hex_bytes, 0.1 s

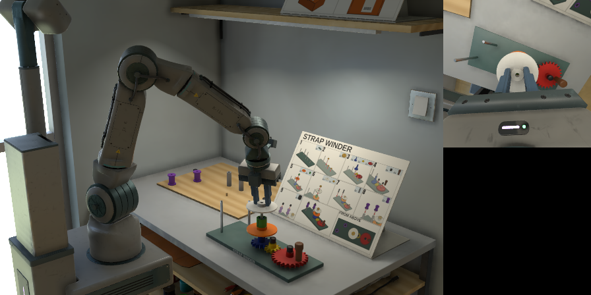R 111 631 1481, 11 97 21, 90 0 -44, 25. Base. Camera 793, 0 30 95, 100 1 0

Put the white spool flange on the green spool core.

7EE7FD83F800800800D0F800800800
